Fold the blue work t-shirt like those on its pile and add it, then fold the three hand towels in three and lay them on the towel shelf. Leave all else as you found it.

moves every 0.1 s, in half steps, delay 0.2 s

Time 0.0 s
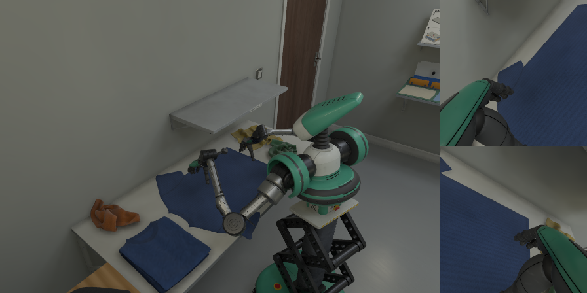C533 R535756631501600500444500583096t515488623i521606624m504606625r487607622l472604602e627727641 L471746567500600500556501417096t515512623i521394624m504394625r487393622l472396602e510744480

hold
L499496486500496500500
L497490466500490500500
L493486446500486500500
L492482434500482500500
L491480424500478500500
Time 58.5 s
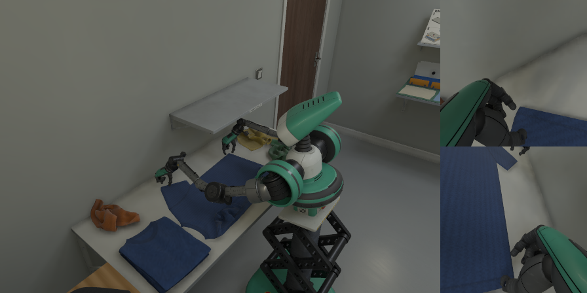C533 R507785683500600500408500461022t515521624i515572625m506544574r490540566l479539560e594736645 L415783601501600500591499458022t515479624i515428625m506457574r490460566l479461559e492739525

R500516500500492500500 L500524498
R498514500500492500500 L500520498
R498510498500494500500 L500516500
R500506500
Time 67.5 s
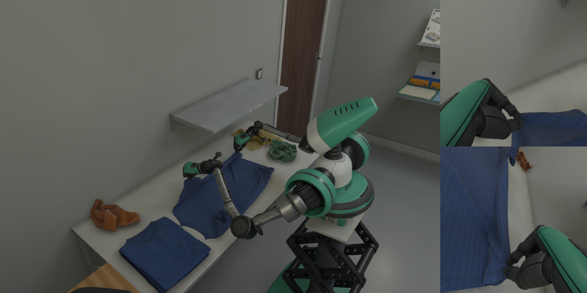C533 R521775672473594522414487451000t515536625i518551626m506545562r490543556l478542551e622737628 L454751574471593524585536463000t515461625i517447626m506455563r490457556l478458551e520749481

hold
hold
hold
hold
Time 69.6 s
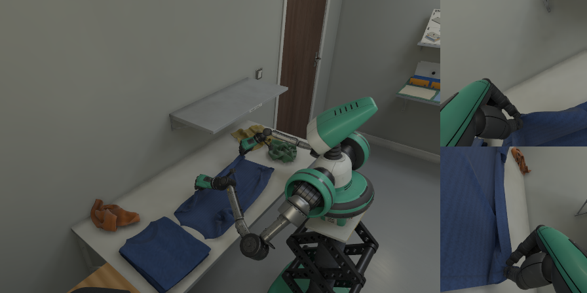C533 R529779667461586532416481450000t515536625i518551626m506545562r490543556l478542551e640749628 L469763563463588531578547459000t515461625i517447626m506455563r490457556l478458551e530755460

R519514486507500509500 L542540470501506506500
R519516486507500507500 L542540470501506506500
R519516486507500507500 L540538472501506506500
R519514488507500507500 L538538473501506506500
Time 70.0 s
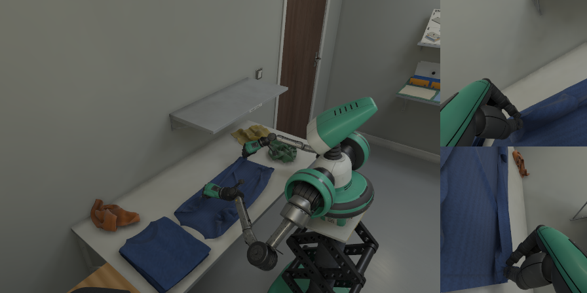C533 R533782664456582537417478448000t515536625i518551626m506545562r490543556l478542551e648753627 L478771557460585534574552456000t515461625i517447626m506455563r490457556l478458551e536754448

R517514488507500505500 L536536475498504504500
R515514489505500506500 L534534475498504504500
R513512491505500506500 L530532477500504504500
R511512493505500506500 L526530482500504504500e526496478
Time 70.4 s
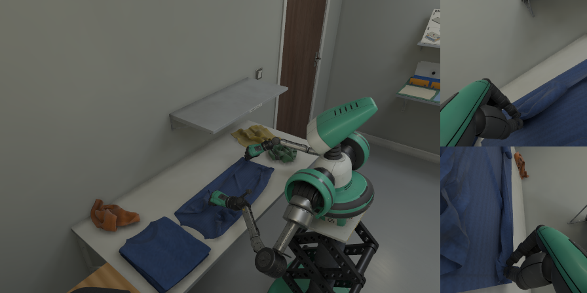C533 R537785662452578540418477447000t515536625i518551626m506545562r490543556l478542551e655756625 L486779552458584535570555454000t515461625i517447626m506455563r490457556l478458551e543754440

R510510495504500504500 L523526484500504504500
R508508495502500504500 L517520486
R504506496 L509512493
hold
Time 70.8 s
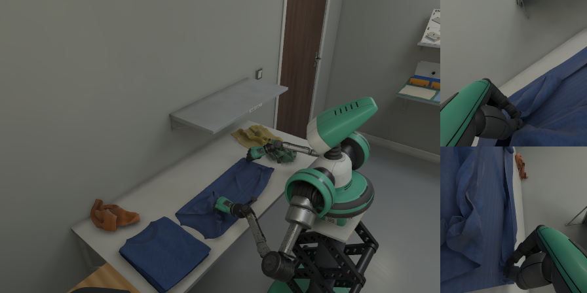C533 R539787661449575543419475447000t515536625i517551626m506545562r490543556l478542551e659757623 L491785548456582537566557452000t515461625i517447626m506455563r490457556l478458551e549753436

L500500500
hold
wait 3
R502500500 L500498500
Rt501515495i501487495m500500502r500499501l500499501 L500496500t501485494i502514494m500500502r500501502l501501501
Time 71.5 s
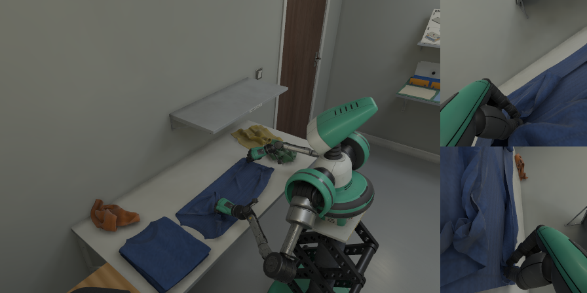C533 R539788660449574543419475447000t515536625i517551626m506545562r490543556l478542551e660758622 L492786547456582537566557452000t515461625i517447626m506455563r490457556l478458551e550753435

R504498500t500499498i499505499m500499507r500498504l501497503 L502494498t501502498i500497499m500501506r500503503l501502504
R504498500t500486499i498523501m500500508r500499506l501498507 L502494498t500517499i499482499m500501510r500502508l500501505
R504498500t500483500i498524500m500500506r500498508l501499507 L502496500t501520499i499479499r500501505l501502507
R504496498t500484500i499521499m500501504l500500505 L502494500t500518500i499481500m500500505l500501505
R504496498t500493500i500507499l500500502 L502494500t500508500i499492500r500500502l501501503
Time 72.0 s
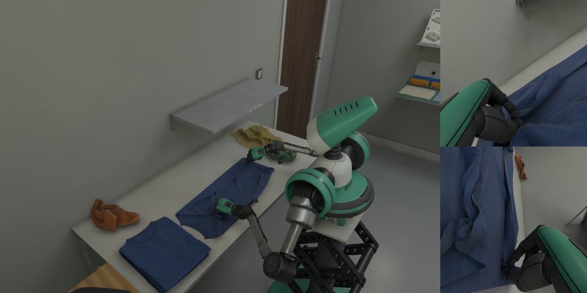C533 R540788660449574543419475447009t515530624i516563626m506544569r490542561l479539556e661758622 L492785547456582537567557452007t515469624i516438625m506456571r490460561l478460555e550753434

R504496498i500501500m500500502r500500502l500500501 L502494498m500500501r500500502
R504498500m500499502 L502494498r500500502
R504498500 L502494500r500500502
R504498498 L500494500
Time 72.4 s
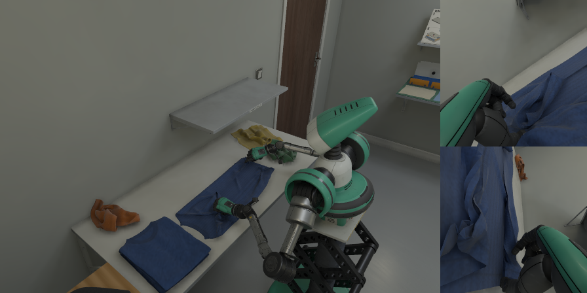C533 R541787660449574543419475447026t515519624i515575625m506545573r490540566l479539559e662757623 L492784547456582537567557452026t515481624i515425625m506456574r490459564l479461559e550752434

R504498498 Lt500499500
L500496498
hold
hold
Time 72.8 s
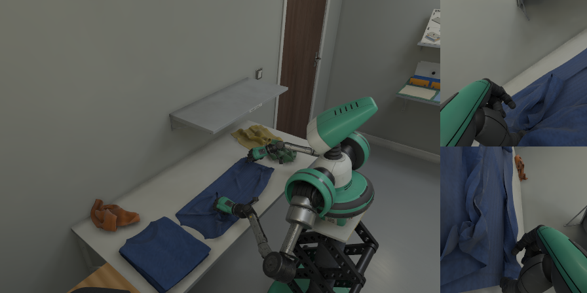C533 R542787659449574543419475447026t515519624i515575625m506544574r490540566l479539559e662757623 L492783547456582537566557452026t515481624i515425625m506456574r490460566l479461559e550752434

hold
R502490498498498496500 L500490500496502496500
R504482496493500493500 L502478500491502493500
R506474495491500487500 L502466500487504489500
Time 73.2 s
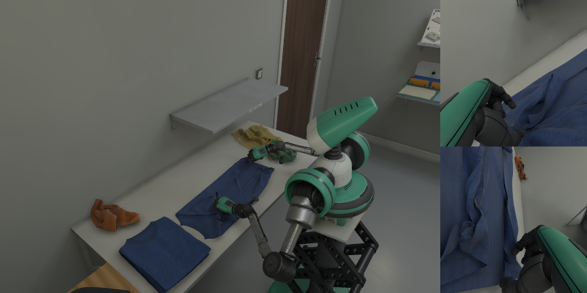C533 R542787659449575543419475447026t515519624i515575625m506544574r490540566l479539559e663757623 L492783546457582536567557452025t515481624i515425625m506456574r490460566l479461559e550752434

R510472495489500485500 L502462500485504485500
R511470493486500483500 L500456500482506483500
R513470489482502481500 L500456502480506482500
R515468487480504480500 L500454504480510482500
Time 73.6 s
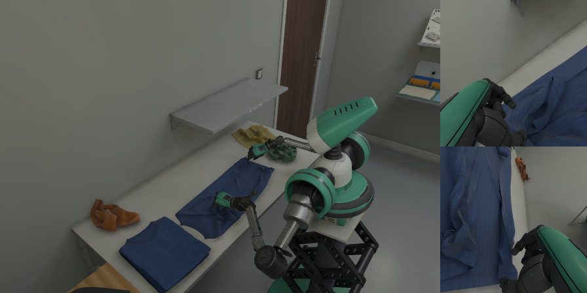C533 R543782658456582537417479448026t515519624i515575625m506544574r490540566l479539559e662754625 L493776546465589529570546445025t515481624i515425625m506456574r490460566l479461559e541744433

R519470486480508480500 L501454508480514482500
R521470484480510480500 L501456512482516481500
R523472484480510480500 L503456516482518481500
R524474482480508480500 L506458520482518481500
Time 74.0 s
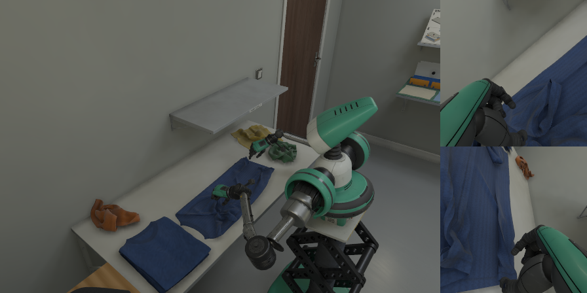C533 R547776655469591527413484454026t515519624i515575625m506544574r490540566l479539559e660750628 L493767547478596518569528434025t515481624i515425625m506456574r490460566l479461559e532734436

R524478482480508482500 L508462523482516483500
R524480482482508483500 L508466525485514485500
R525484484482506483500 L508470523487514487500
R521486484487506487500 L506476522489512489500
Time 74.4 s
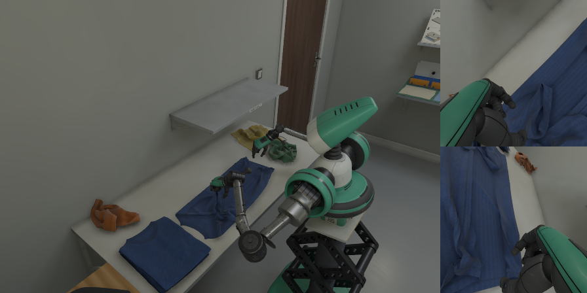C533 R553772651484598515408490461026t515519624i515575625m506544574r490540566l479539559e659747631 L495759551492599508564511424025t515481624i515425625m506456574r490460566l479461559e526736445

R517490486489504489500 L506482518491508491500
R511494491 L503490510495504494500
L500496502498502498500
hold
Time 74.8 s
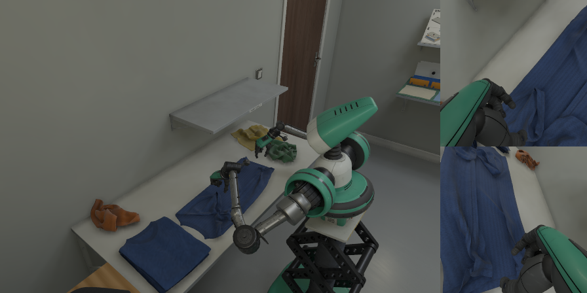C533 R557769647493600506406495465026t515519624i515575625m506544574r490540566l479539559e659745632 L497754555500600501558501419025t515481624i515425625m506456574r490460566l479461559e521738455

R500498500500502500500
hold
hold
R498500500
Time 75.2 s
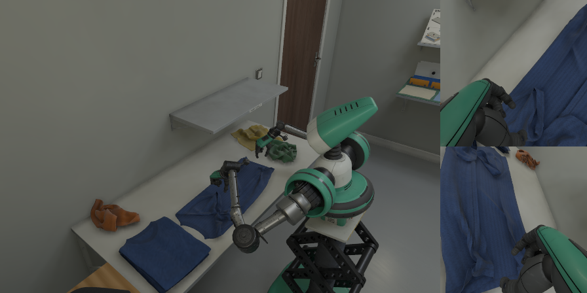C533 R558769647493600506406496466026t515519624i515575625m506544574r490540566l479539559e660745632 L497754555500600500558500418025t515481624i515425625m506456574r490460566l479461559e520739457

R496500496500498500500 B500499498
R489500489 B501498495
R482500481500496500500 B502496492
R474500476500494500500 B503494488
R469500473500494500500 B503492485
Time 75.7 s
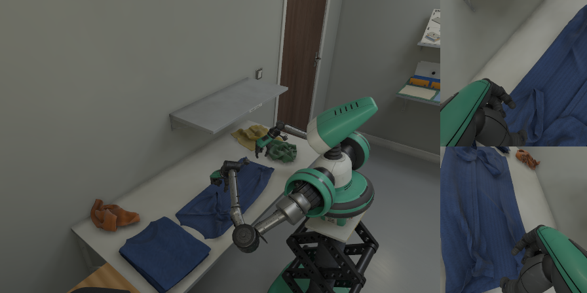C533 R558769647493600506406496466026t515519624i515575625m506544574r490540566l479539559e659745632 L497754556500600500557500418025t515481624i515425625m506456574r490460566l479461559e520739457

R465500467500494500500 B503491482
R460500461500492500500 B504490481
R456500456500492500500 L502498500 B504490479
R454500454500492502500 B504489477
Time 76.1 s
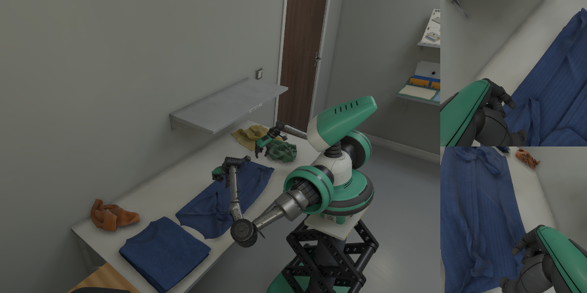C533 R557769647494600506406496465026t515519624i515575625m506544574r490540566l479539559e659747634 L500754566500600500553500415025t515481624i515425625m506456574r490460566l479461559e519739468

R454500454500490502500 B504489476
R456498456500490500500 B505489477
R456498458500492500500 B504489478
R456500458500492500500 B504489479
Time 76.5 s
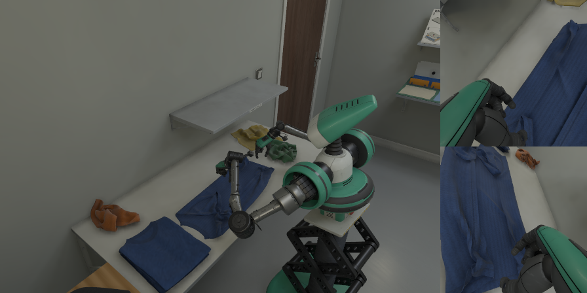C533 R558769647493600506406496465026t515519624i515575625m506544574r490540566l479539559e660748635 L504754577500600500548500412025t515481624i515425625m506456574r490460566l479461559e517739477

R460500461500492500500 B504490481
R467498467500494500500 B504492483
R471498472500496502500 B503493486
R478498478500496502500 B502495489
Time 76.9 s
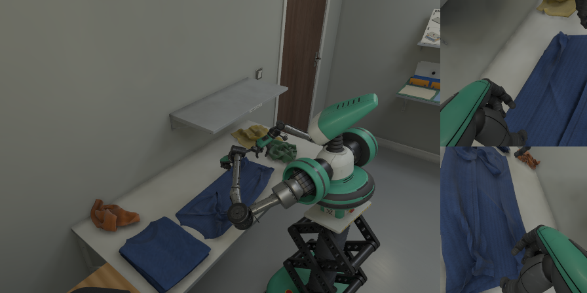C533 R558769647494600506406496465026t515519624i515575625m506544574r490540566l479539559e660748637 L510754589500600500543500410025t515481624i515425625m506456574r490460566l479461559e517739488

R486500483 B501496493
R493500491500498500500 B500498496
hold
hold
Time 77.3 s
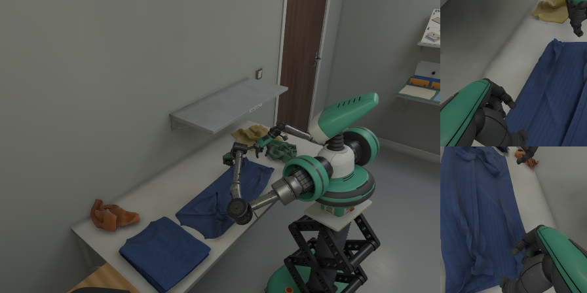C533 R558769648493600506406495466026t515519624i515575625m506544574r490540566l479539559e660749637 L513754595500600500540500408025t515481624i515425625m506456574r490460566l479461559e516739494

hold
hold
hold
R504502498500502500500i500501500 L499506516500502500500t500501500
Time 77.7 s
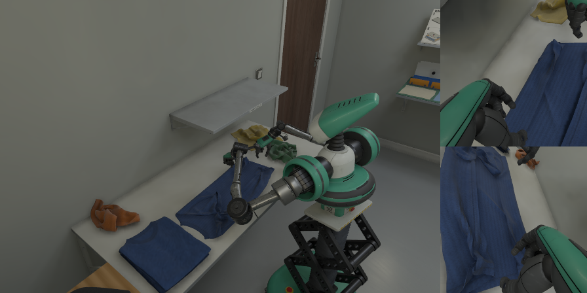C533 R558769647493600506406495466026t515519624i515575625m506544574r490540566l479539559e660749637 L513754595500600500539500408025t515481624i515425625m506456574r490460566l479461559e517739494

R506504495498504498500 L499514534500504500500
R507508493498506498500 L498520550500506500500
R509510493498508496500 L497524558500506500500
R511512493498508496500 L500528566500506500500
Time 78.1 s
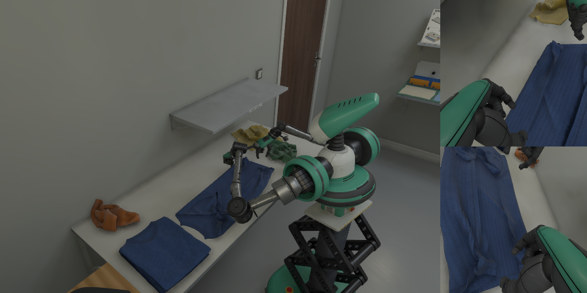C533 R559770647494600505406496468026t515519624i515575625m506544574r490540566l479539559e661749637 L513756600500600500538500407025t515481624i515425625m506456574r490460566l479461559e517740498

R513510493496510496500 L502530572500508502500
R513512493496510496500 L505530578502508502500
R513514493496512496500 L509532583502508500500
R511514491496512496500 L514532587502510500500
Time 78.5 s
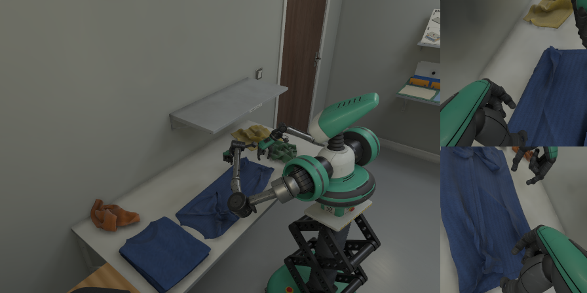C533 R562772645497600503403498474026t515519624i515576625m506544574r490540566l479539559e663751636 L513762614500600499533499405026t515481624i515425625m506456574r490460566l479461559e518744511

R511512491496512496500 L516532587500510502500
R511512493498510496500 L520532587500508502500
R510512495500508498500 L524530586502506502500
R510514495500506500500 L528528584502506500500
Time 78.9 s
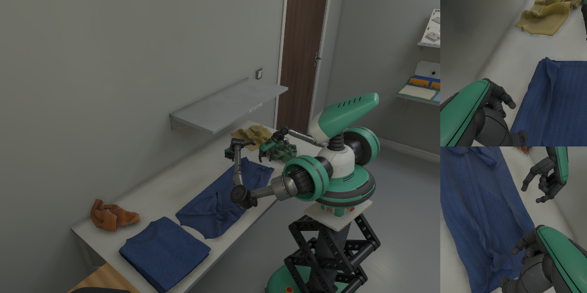C533 R564775643499600500402499482026t515519624i515576625m506544574r490540566l479539559e666752635 L516769632500600499526499404026t515481624i515425625m506456574r490460566l479461559e522747526

R509512493500506500500 L527526582502506500500
R510510495 L529526578502506502500
R508510495500504500500 L531524574502504502500
R506508497500506500500 L530520566502504500500
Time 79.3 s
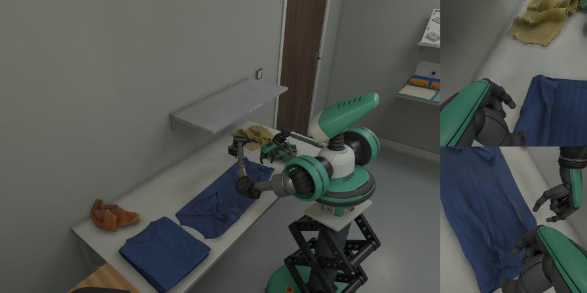C533 R566778642500600500401500487026t515519624i515576625m506544574r490540566l479539559e669753635 L522775650500600499522499402026t515481624i515425625m506456574r490460566l479461559e528746542

R506506497 L527516558502504500500
R504506498500504500500 L522514548
R502506498 L520510540502502502500
L512506523
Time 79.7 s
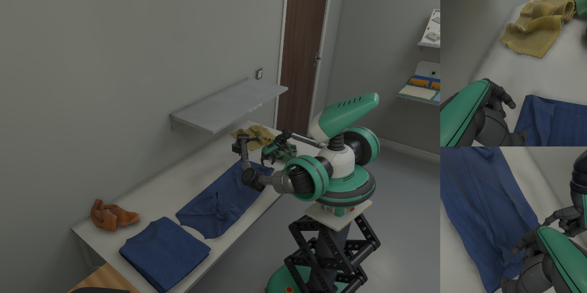C533 R567780642500600500400500490026t515519624i515576625m506544574r490540566l479539559e671754634 L528779664500600499518499402026t515481624i515425625m506456574r490460566l479461559e538742557

hold
hold
hold
hold
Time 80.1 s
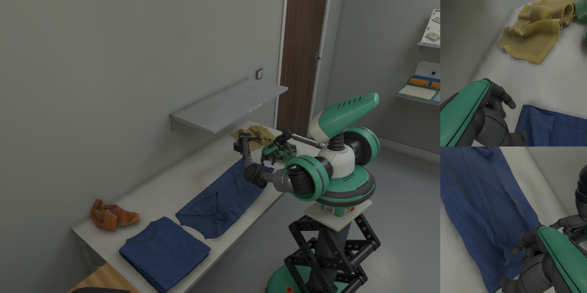C533 R567780642500600500400500491026t515519624i515576625m506544574r490540566l479539559e671755634 L530780667500600500518500402026t515481624i515425625m506456574r490460566l479461559e540741559

R502504500 L502506500
R502512500 L504512500
R502518500500500502500 L504516500
R500520500 L504518500
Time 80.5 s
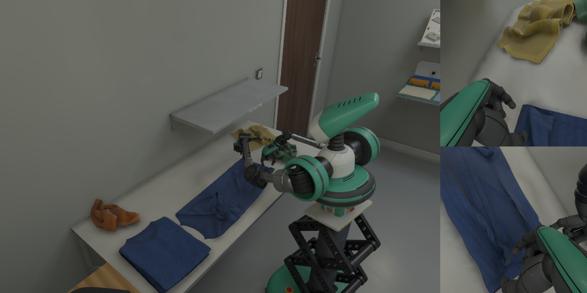C533 R567781642500600500400500491026t515519624i515576625m506544574r490540566l479539559e671755633 L530781667500600500518500402026t515481624i515425625m506456574r490460566l479461559e540741559

R500520502 L504520500
R502522500500500502500 L504522500
R502522500 L504522500
R500520500 L504522498
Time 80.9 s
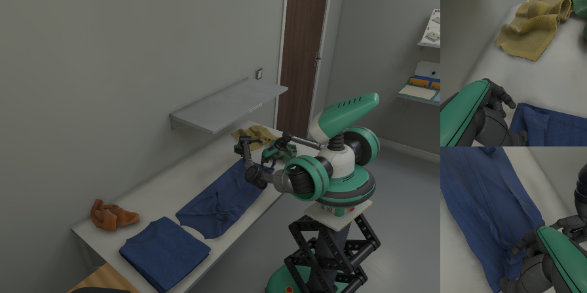C533 R568785642499600500400499491026t515519624i515576625m506544574r490540566l479539559e672756632 L531785667500600500518500402026t515481624i515425625m506456574r490460566l479461559e541742559

R500518502 L504518498
R500514500500500502500 L502514500
R502510500 L502508500
Li500499500
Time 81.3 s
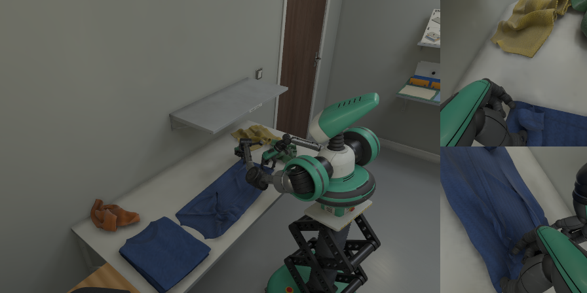C533 R567789642498600500400498491026t515519624i515575625m506544574r490540566l479539559e673757631 L531789667500600500518500402026t515481624i515425625m506456574r490460566l479461559e542744559

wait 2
Rt500499500 Lt501501500
hold
Rt500505500i500495500 Lt501496500i500504500
R500508500t500505500
R498508500 L500504498i500504500
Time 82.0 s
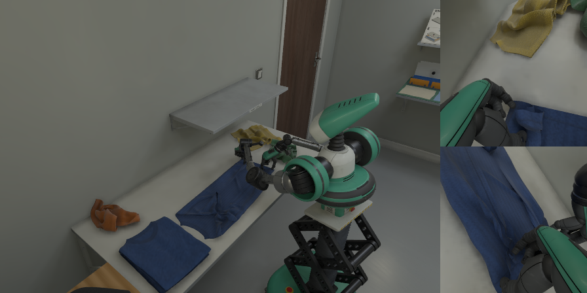C533 R567789642496600500400496491026t515518624i515575625m506544574r490540566l479539559e674758631 L532790667500600500518500402026t514481624i515425625m506456574r490460566l479461559e542744559

Rt500504500i500495500 Lt500496500i500504500
R500508502i500495500 L500504498i500504500
R500508502t500504500 L500504498t500496500i500505500
R500508502t500504500i500494500 L500504496t501496500i500505500
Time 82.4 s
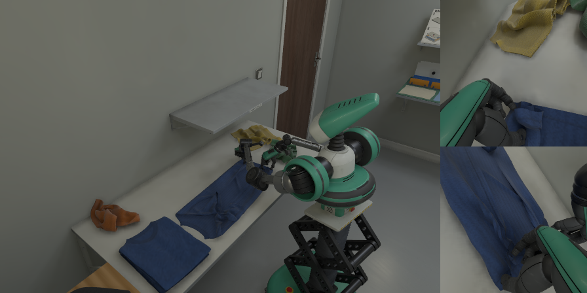C533 R567789642496600500400496491020t515524624i515572625m506544574r490540566l479539559e674758631 L532790666500600500518500402020t514478624i515429625m506456574r490460566l479461559e542744558

R500508502t500504500 Lt501496500i500505500
R498508502t500504500i501494500 L500504498t501496500i500505500
Rt500504500i501493500 L500504498t500496500i500505500
R500508502t500504500 Lt500495500i500505500
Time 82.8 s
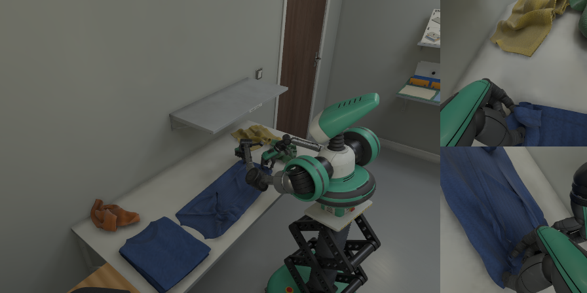C533 R566789642496600500400496491014t515528624i515569626m506544574r490540566l479539559e673758631 L532790666500600500518500402014t515475624i515435625m506456574r490460566l479461559e542745558

R500508500t500504500i501493500 L500504498i501505500
R500510500t500505500i501492500 Lt501495500i501506500
R500510500t500505500i501492500 L500504498t501495500i501506500
Rt500505500i500497499 Lt501494500i501506500
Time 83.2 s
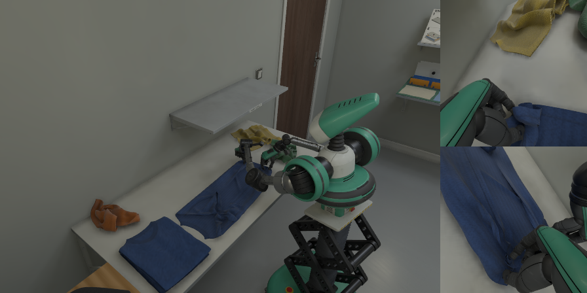C533 R566789642496600500400496491007t515532625i515564626m506544574r490540566l479539559e672758631 L532790665500600500518500402008t514472625i516441626m506456574r490460566l479461559e541745557

R500510502t500506500 L498504498t501494500i501506500
Rt500506500 L498504498t501494500i501506499
Rt499507499 Lt501493499i501507498
Rt499507499 Lt500492499
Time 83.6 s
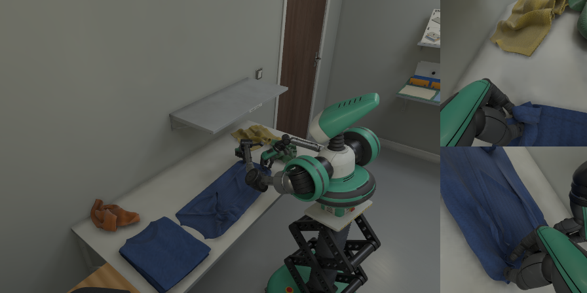C533 R565789642496600500400496491002t515536625i515562626m506544574r490540566l479539559e672758631 L532789665500600500518500402000t515467625i517447626m506456574r490460566l479461559e541746557

Rt500508499 Lt500496499
Lt500497499
Rt500507499
Rt500507497i501493498
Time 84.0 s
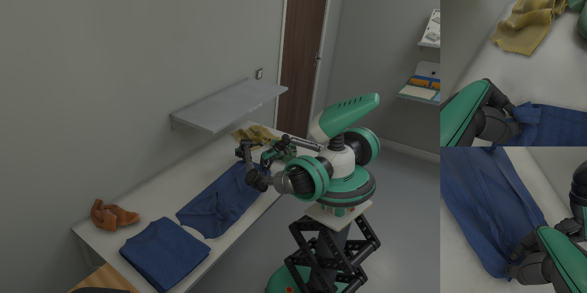C533 R565789642496600500400496491000t515540625i515562626m506544574r490540566l479539559e672758631 L532789665500600500518500402000t515466625i517449626m506456574r490460566l479461559e541746557

Rt501514494i502485495m500499498r500500497l500500498
Rt502522490i504478492m500500497l501500497 Lt501493498
Rt502522490i504478492m500500497r500500497 Lt502484495i502512495m500500498r500500498l500499498
R502508500m500500497r500500497l501501498 Lt502477492i503519491m500500497r500500497l500500497
Rm500500497r500500497l501500498 Lt502476491i503521490m500500497l501500497
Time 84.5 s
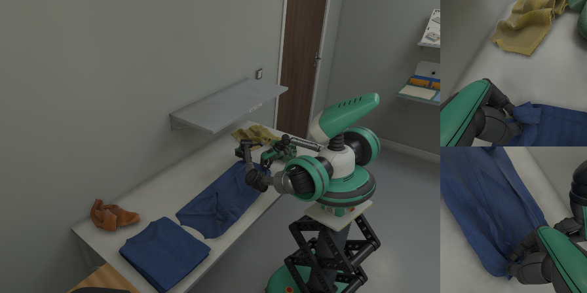C533 R565789642497600500400497491000t515543624i516560625m507544572r490540564l479539558e672758631 L532790665500600500518500402000t515466625i517449625m506456574r490460566l479461559e541746557

Rm500500497r500500497l500500498 Lm500500497r500500497l501499498
Rm500500497r500500497l500500498 Lt502477491m500500497r500500497l501499498
Rm500500497l500500498 Li503521490m500500497l500500498
Rm500500497r500501497l500501498 Lm500500497r500500497l500500498
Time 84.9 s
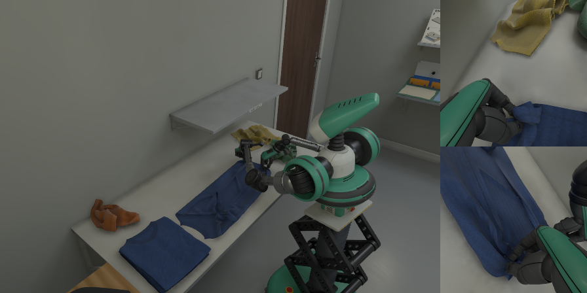C533 R565789642496600500400497491000t516543624i516560625m507544569r490540561l479540555e672758631 L532790665500600500518500402000t515464625i518449625m506456571r490460562l479461556e541746557

Rm500500497l500501498 Lm500500497l500500498
Rm500500497 Lm500500497r500499497l500499498
Rm500501498r499501499l500501499 Lm500500497l500499498
R501504494l500501499 L497500494500502500500r500499498
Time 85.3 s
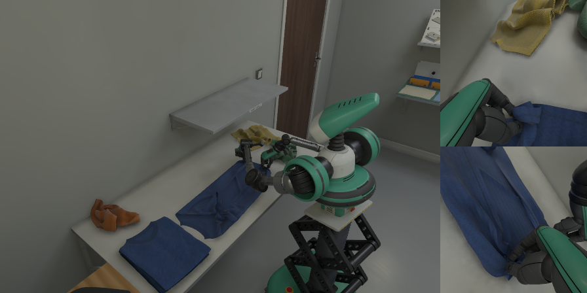C533 R565789642496600500400497491000t516543624i516560625m507544565r491541558l479541552e672758631 L532790665500600500518500402000t515464625i517449625m506456567r490460559l479460554e541746557

R499496486500498500500r499501499 L495492484504504500500m500499498r500499499l500499499
R496488474500498502500r500501499 L492484475506504499500l500499499e471510464
R493478466500498504500r500502499 L491474467508506499500r499499499
R490468461502498504500 L490468461508508499500r499499499
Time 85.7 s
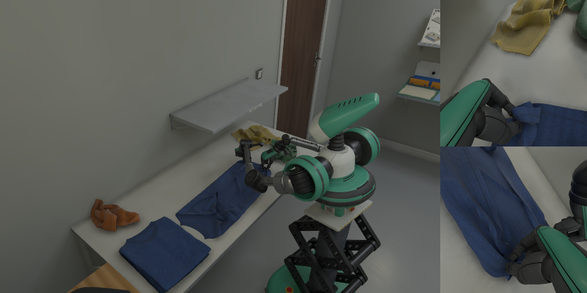C533 R565788640496600500401496490000t516543624i517560625m507545563r490542556l478542551e672758631 L531789663500600502516502401000t515464625i517449625m506455563r490458557l478459551e538747553

R490464459502498504500 L488464457510508499500
R488460455503496506500 L486462455512508499500
R486458453501496506500 L484458451512510499500r500499500
R483456449501496506500 L483458447512510499500
